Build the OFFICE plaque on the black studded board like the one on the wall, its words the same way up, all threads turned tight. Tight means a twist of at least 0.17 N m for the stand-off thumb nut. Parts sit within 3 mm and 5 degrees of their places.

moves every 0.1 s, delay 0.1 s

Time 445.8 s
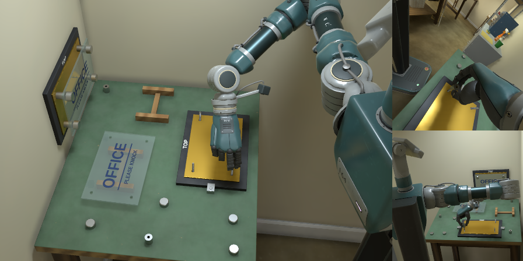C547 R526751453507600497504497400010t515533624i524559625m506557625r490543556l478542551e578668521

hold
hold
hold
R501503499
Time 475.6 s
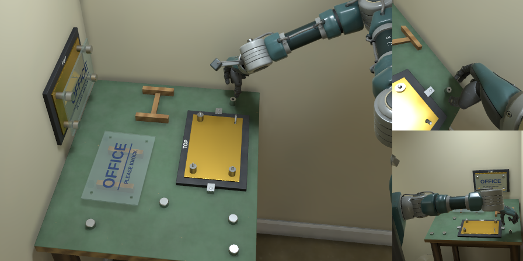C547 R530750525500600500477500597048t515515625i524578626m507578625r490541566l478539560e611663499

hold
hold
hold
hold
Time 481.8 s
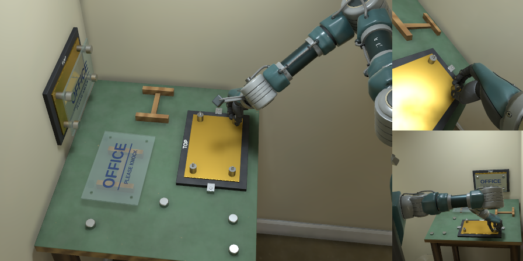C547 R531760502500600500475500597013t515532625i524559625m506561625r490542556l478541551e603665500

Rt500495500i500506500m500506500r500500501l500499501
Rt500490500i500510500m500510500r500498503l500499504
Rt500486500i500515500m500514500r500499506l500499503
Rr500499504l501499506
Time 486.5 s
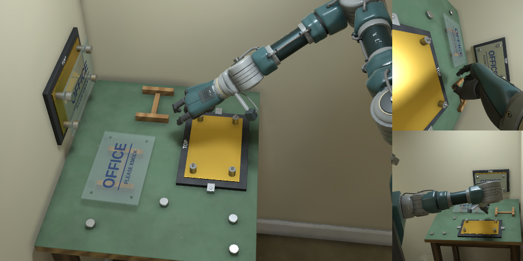C547 R500748491480589542410499457000t518549621i521593626m505530580r488583618l480537555e598659499

R486486486534463505500m500501494r500505502
R487486486536466505500m501502494r500505502
R488487485538468505500m501502494r500505501
R488488484540470504500m501502495
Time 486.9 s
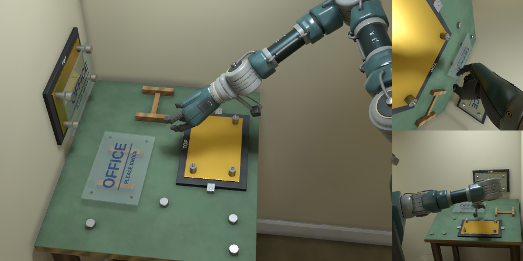C547 R491741486444558558447529420000t518549621i521593626m505533575r488591621l480537555e595658499

R488489484542472502500m500502495
R488490483543474499500m500503496
R487493480543475496500m500503496
R485497478541476490500m500503496
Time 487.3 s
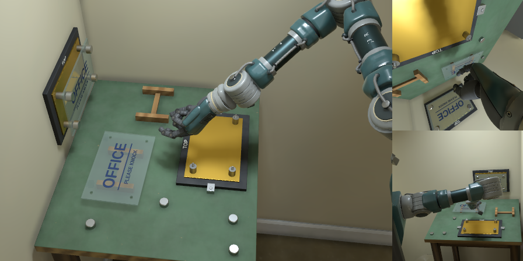C547 R485735479419523554477572434001t518549621i521593626m505536568r488594621l480537555e589659498

R483502475539478485500m500503497
R481511473530480478500
R479521470521482473500
R483524473512486476500
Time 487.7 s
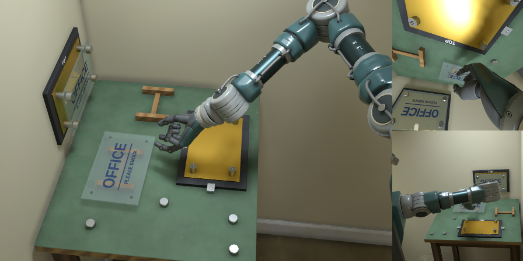C547 R477736470408518535510597477003t517549621i521593626m505540564r488594621l480537555e579670497

R492523484506492487500
R499517495502498496500
R503511500
R502505500
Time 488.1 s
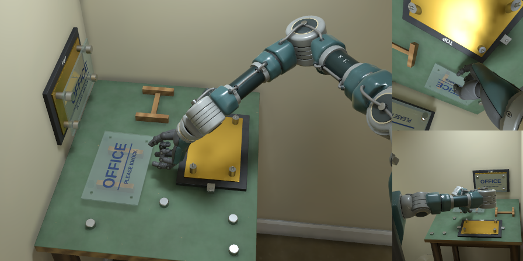C547 R472746462410535526533594490003t517549621i521593626m505540564r488594621l480537555e570683493

hold
hold
hold
hold
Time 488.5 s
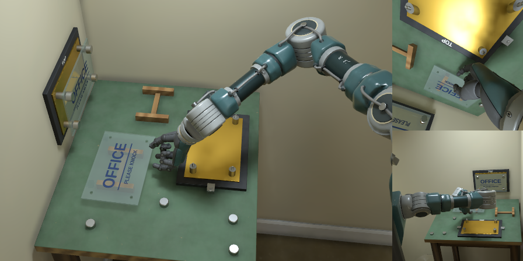C547 R473748463410535527533594490003t517549621i521593626m505540564r488594621l480537555e570683493

hold
hold
R502498500
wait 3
R500510498500500501500
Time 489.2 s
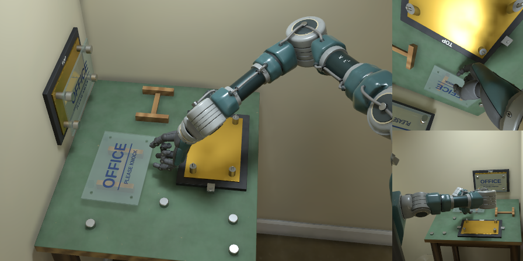C547 R473747463410535527533594490003t517549621i521593626m505540564r488594621l480537555e570683493

R498520497501500503500
R496522498501500503500
R494514499501500503500
R491506500501500503500e499512497
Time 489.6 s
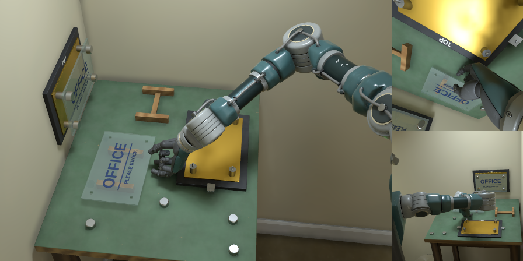C547 R471754462409532527530595491003t517549621i521593626m505540564r488594621l480537555e569687492

R490503500501500504500
R489501501502500506500
R490499501502500507500
R492500500502500507500r499500501
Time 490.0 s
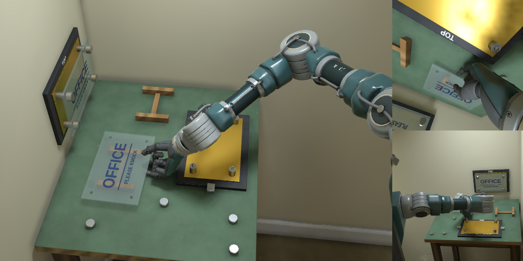C547 R466755463407525528524597493003t517549621i521593626m505540564r488593621l480537555e568691490

R494500500502500507500r499501501
R495500499502500505500r499502501
R495499500501500503500r500503500
R497499500501500502500r500504499
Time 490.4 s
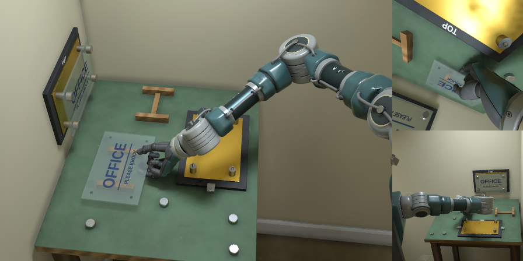C547 R463755463406517528516599495003t517549621i521593626m505540564r487593623l480537555e567693489

Rr501504498
Rr501504498
Rr501504497
Rt500504498i500493500r501497499
Ri500482500r500485500
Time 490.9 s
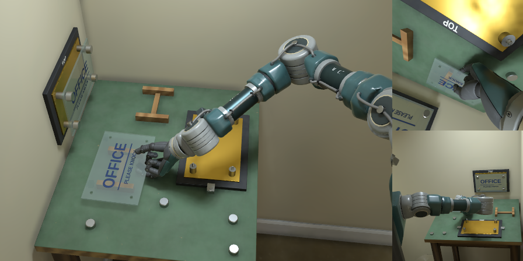C547 R463755463405516528515599495003t517549621i521593625m505540564r488593620l480537555e567694489

Ri500482500r500485500
Ri500483499r500487500
Ri500483498r500494501
Ri500486497m500501501r499496502
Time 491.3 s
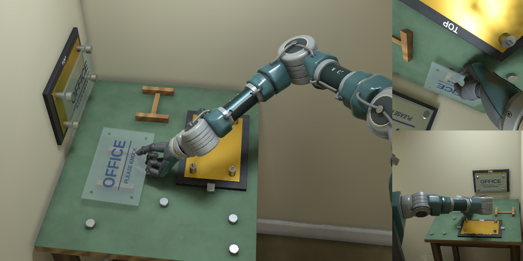C547 R463755463405516528515599495000t517553619i521577626m505540563r488581621l480537555e567694489

Ri499491498m500502502r499501502
R501499499i499498499m500503503r499506501
Ri499504500m500503504r500505499
Ri499508500
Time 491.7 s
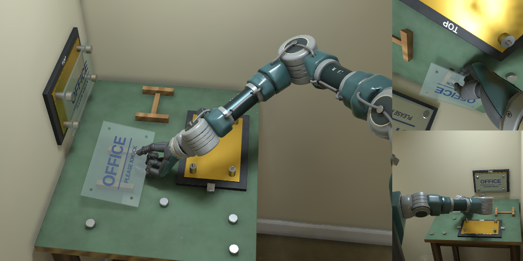C547 R463755463405516528515599495000t517553619i521575625m506541564r487582623l480537555e567694489

Ri499508500m500501504r501500499
Ri499502500m500500502r501499499
Ri499494500m500498500r502495499
Ri500490500m499497497r502493499
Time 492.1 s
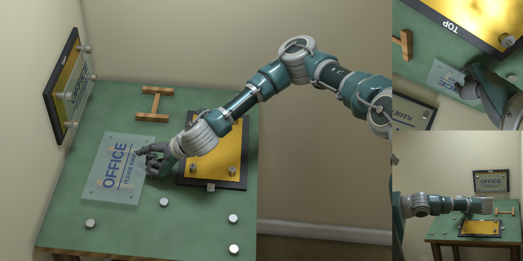C547 R463755463405516528515599496000t517553619i520587625m506541566r487586622l480537555e567694489

Rm499497495r501490499
Ri500494500m499498494r500490499
Rt502505497i500500501m500500496
Rt505519486i500498500m501503500r499496500
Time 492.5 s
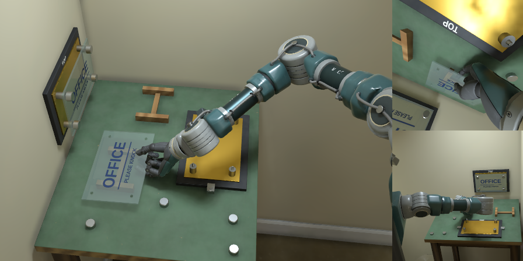C547 R463755463405516528515599496000t517553619i521580625m505538560r488580621l480537555e567694489

Ri501489499m502505504r498501501
Rm502504505r498505502
Rt502511489m501502507r498507501
Rt502513489m500500509r499506500
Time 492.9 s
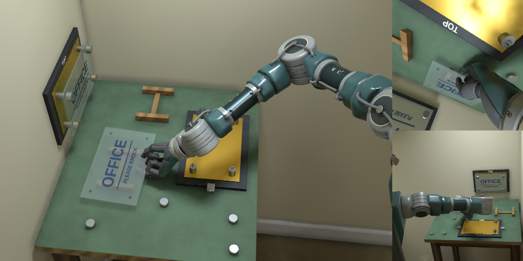C547 R463755463405516528515599496000t522566610i522579626m506542562r486584623l480537555e567694489

Rr501501499
Rt501509492m498499507r502497499
Rt501507494m498498504
Rt502506494m497498501
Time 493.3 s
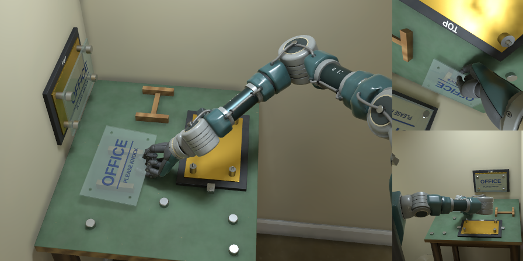C547 R463755463405516528515599495000t522570607i522581626m505540567r487585622l480537555e567694489

hold
hold
Rt507506494m504501496r500498500
Rt510506494m504502494r500497500
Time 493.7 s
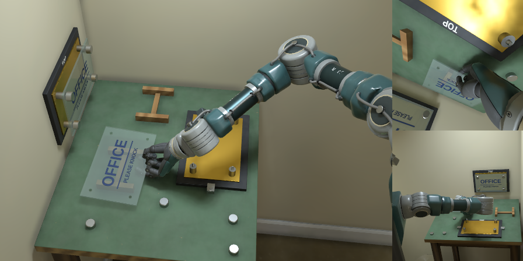C547 R463755463405516528515599495000t523569607i523581626m503539566r487585622l480537555e567694489

R501497499m504502493r500496500
R501495499t507506494r500495500
R501493499m500499501r500495499
R501492499t503507494m498499503
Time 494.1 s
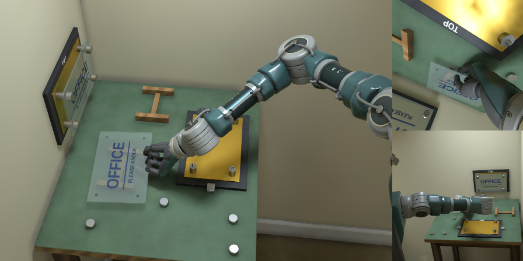C547 R463754463405516528515599496000t531568607i523581626m507542560r487582622l480537555e567694489

R501493499
R501494499
R501496499
Rt496507495m500500502r500504501l499500500
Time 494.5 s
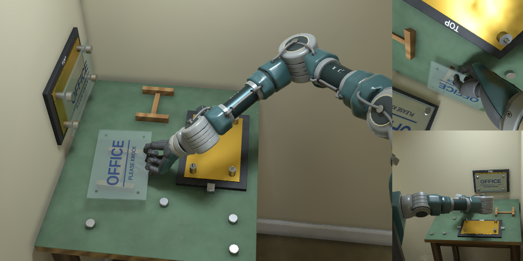C547 R463752463405516528515599496000t532569607i523581626m505541563r487581621l480537555e567693489

Rt494507495m500499504r500506501
Rt493507494r501507502
R502497500m500500501
R506488501t497507494m500501499r501496500
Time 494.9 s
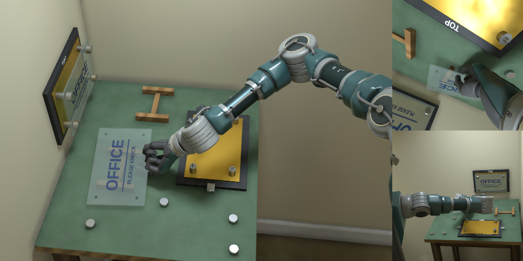C547 R463752463405516528515599496000t526569607i522582626m505540566r488589623l479537555e567693490

R512476503t498507494m500500498r500491499
R521470506t503506494m500500498r499493499
R530472509t505506495r499492498
R538481512499501500500t506506494r499492498
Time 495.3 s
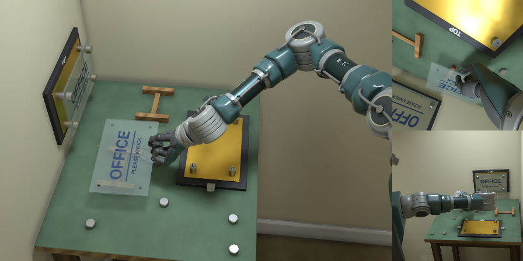C547 R469743465405516528515599496000t527569607i522582626m505541565r488586622l479537555e571686493

R542490514499502500500t506506494r499491498
R544497514499503500500t505506494m501500499
R544499514r500495500
R544499513500502500500
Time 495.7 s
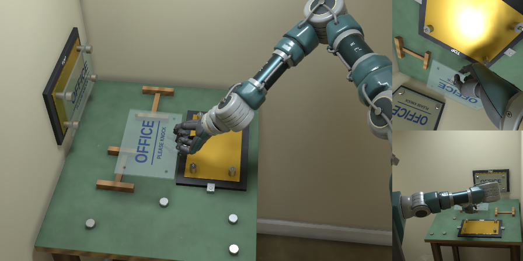C547 R486740471406517531516599494000t532569606i522581626m505540563r487580621l479537555e580669497

R544499513500502500500
R544499513499503500500
R544499514499503500500
R544499514e521471496
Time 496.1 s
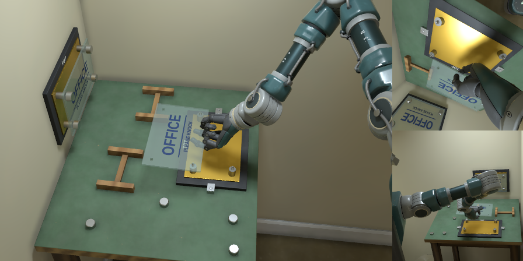C547 R503740476407517534516598493000t533569606i522581626m506540563r487580621l479537555e587653497

R544499514499502500500
R543501514
R542504513500502500500
R531511509
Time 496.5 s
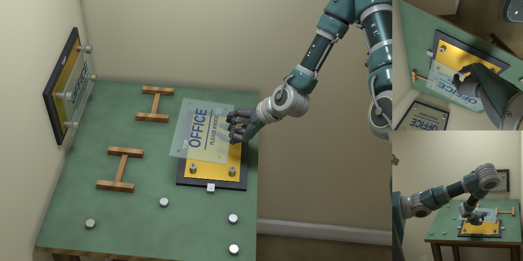C547 R521740482408518535516598491000t533569606i522581626m506540563r487580621l479537555e595641495

R518517505
R506515502
R502507500
R500500499
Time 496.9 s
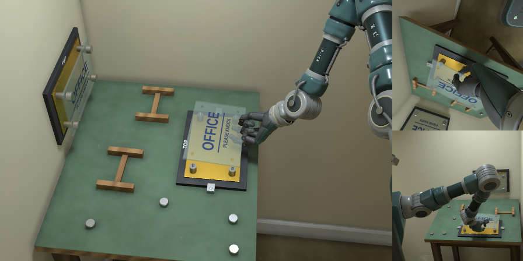C547 R528746484409518536516598491000t533569606i522581626m506540563r487580621l479537555e597642495

hold
hold
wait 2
R499500499
hold
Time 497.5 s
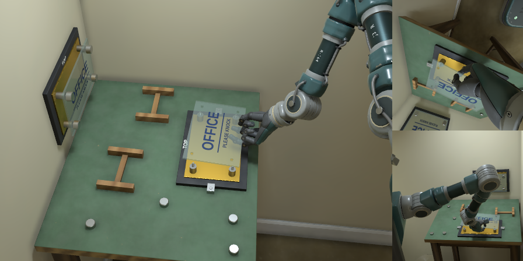C547 R528746484409518536516598491000t533569606i522581626m506540563r487580621l479537555e597643495

hold
hold
R500504497504498497500
R499508496507496494500
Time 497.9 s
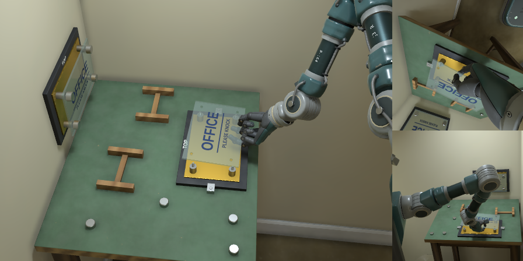C547 R528746484409518536516598491000t533569606i522581626m506540563r487580621l479537555e596643495

R498507497
R499502498502498499500
hold
R502498499500500500500
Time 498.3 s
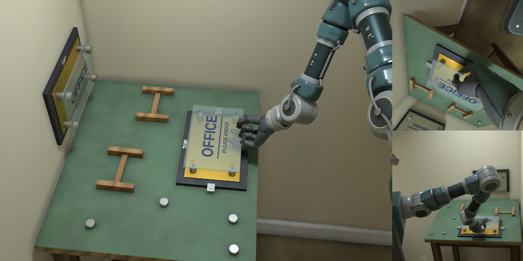C547 R527749483408521534522598498000t533569606i522581626m506540563r487580621l479537555e593645496

R501498499
R500499499
hold
R500501499
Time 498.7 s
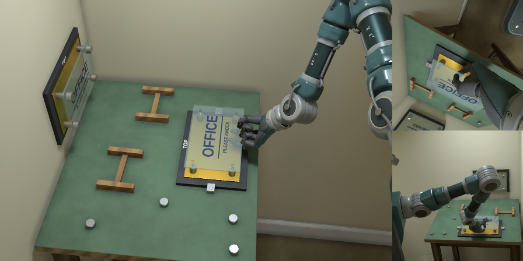C547 R527749483408522534522597498000t533569606i522581626m506540563r487580621l479537555e593645496

R500502499501500501500
R500502499
R500502499
R501503499
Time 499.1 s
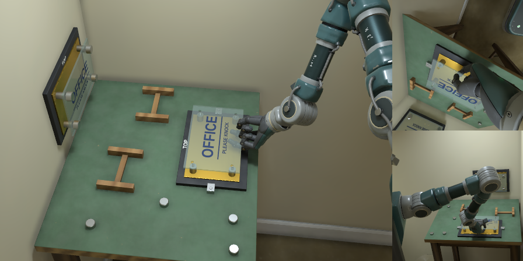C547 R527750483408521534522598499000t533569606i522581626m506540563r487580621l479537555e593646496

R501503499
Rm499500502r501505501
Rt498505496m499501504r501510501
Rt497505496m499501505r502511501
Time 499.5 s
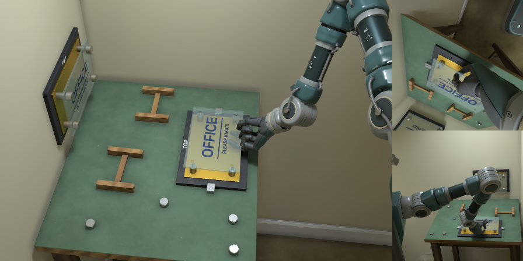C547 R527751483408521534522598499000t534570606i522581626m506540563r487581622l479537555e592647496

Rt496505496m499502505r500502500
Rm500503505r500497500
R500498499503499499500m500503502r499495499
R500497498504499497500
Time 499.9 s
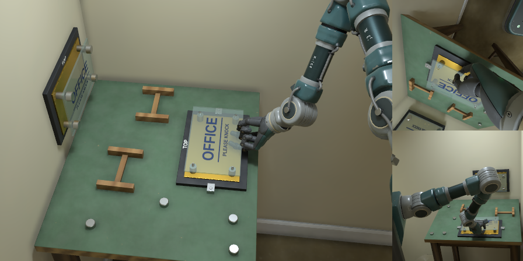C547 R527751483408521534522598499000t531570605i522582626m505540566r488586622l479537555e592647496

R500499498
R500501498502500499500
hold
hold
